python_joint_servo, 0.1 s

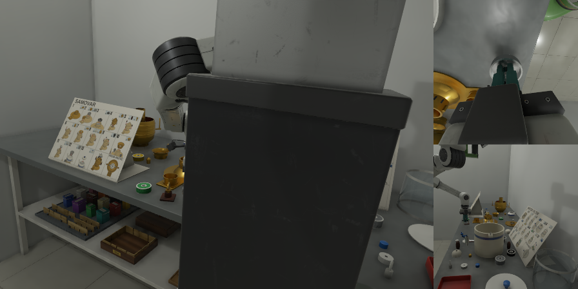R joints -139 76 123 100 -67 -62 103, 343 369 65, 0 1 -100, -96 -27 0, 9. Torso joints 508. Base. Camera -372 -53 469, 86 42 -28, 46 -89 9
arm.servo_j([-2.433, 1.319, 2.138, 1.747, -1.174, -1.080, 1.806])
arm.gripper.move(0.009)
torso.move(0.508)
base.move(0.000, 0.000, 0.000)

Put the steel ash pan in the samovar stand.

arm.servo_j([-2.340, 1.340, 2.058, 1.718, -1.239, -1.140, 1.787])
arm.gripper.move(0.000)
